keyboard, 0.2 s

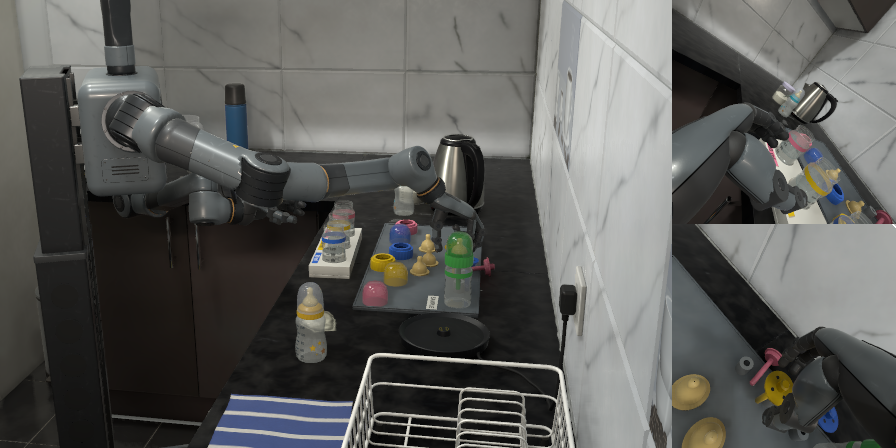R 260 641 1761, 1 100 1, 99 -1 13, 57, tips 17 10 124, 27 83 125, 6 84 125, -13 40 67. L -105 618 1931, 95 26 -17, -17 0 -98, 68, tips 16 -4 124, 27 -88 125, 6 -89 125, -13 -40 67. Base. Camera 727, 0 32 95, 100 1 0

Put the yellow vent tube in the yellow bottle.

R> x1
